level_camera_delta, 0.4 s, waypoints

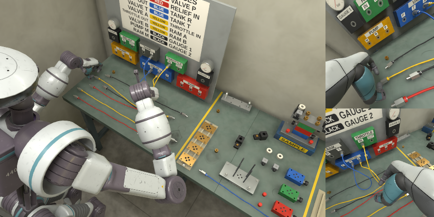R -96 1067 871, -50 76 42, 86 40 31, 16, tips 21 33 154, 23 83 155, 9 54 93. L -425 1231 1179, 3 100 3, -54 4 -84, 16, tips 24 -33 133, 26 -84 135, 9 -54 93. Base. Camera 2067, 1 80 59, 100 -2 0

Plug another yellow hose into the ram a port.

R452524512487508550499t500501500i500500500m500500500 L500500500t500500500i500500500m500500500 B500500500
